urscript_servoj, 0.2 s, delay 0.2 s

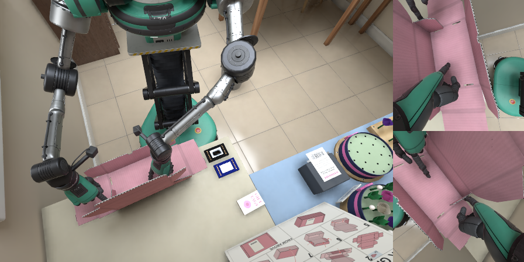R joints 34 30 -16 77 37 -93 -22, 500 -320 843, -41 -25 -88, 76 44 -48, 0, tips 30 83 87, 27 140 100, 5 41 64, -10 38 58, -24 37 55. L joints 77 1 -105 61 82 -68 13, 438 -46 802, -38 44 -81, -52 62 59, 0, tips 30 -83 88, 27 -150 89, 5 -40 63, -9 -38 58, -21 -37 54. Torso joints 310. Base. Camera 715 7 1605, -43 8 -90, 17 99 1
servoj([0.5967, 0.5168, -0.2854, 1.3480, 0.6460, -1.6309, -0.3860]) # right
rq_move(255) # right
set_thumb([0.030, 0.083, 0.087]) # right
set_index([0.027, 0.140, 0.100]) # right
set_middle([0.005, 0.041, 0.064]) # right
set_ring([-0.010, 0.038, 0.058]) # right
set_little([-0.024, 0.037, 0.055]) # right
servoj([1.3461, 0.0261, -1.8282, 1.0636, 1.4397, -1.1855, 0.2316]) # left
rq_move(255) # left
set_thumb([0.030, -0.083, 0.088]) # left
set_index([0.027, -0.150, 0.089]) # left
set_middle([0.005, -0.040, 0.063]) # left
set_ring([-0.009, -0.038, 0.058]) # left
set_little([-0.021, -0.037, 0.054]) # left
set_torso([0.310])
set_base([0.000, 0.000, 0.0000])

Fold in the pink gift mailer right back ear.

servoj([0.6350, 0.4261, -0.3521, 1.3094, 0.5965, -1.6193, -0.3232]) # right
set_index([0.027, 0.147, 0.093]) # right
set_middle([0.005, 0.040, 0.064]) # right
set_ring([-0.010, 0.037, 0.059]) # right
servoj([1.3263, -0.0323, -1.8403, 0.9683, 1.4656, -1.2385, 0.1756]) # left
rq_move(254) # left
set_thumb([0.030, -0.083, 0.087]) # left
set_index([0.031, -0.139, 0.102]) # left
set_base([0.000, 0.000, 0.0002])
